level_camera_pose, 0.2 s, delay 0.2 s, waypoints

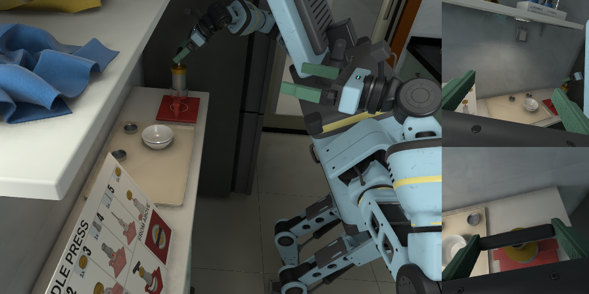R -119 540 1268, -69 73 3, 4 -1 100, 99. L 170 300 625, -87 7 48, 49 5 87, 110. Base. Camera 789, 4 61 79, 100 -7 0
R470635567431573503504499600099 L542575406413507548549505587110 B500500500

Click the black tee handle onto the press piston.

R470634567431573503504499600088 L543575406
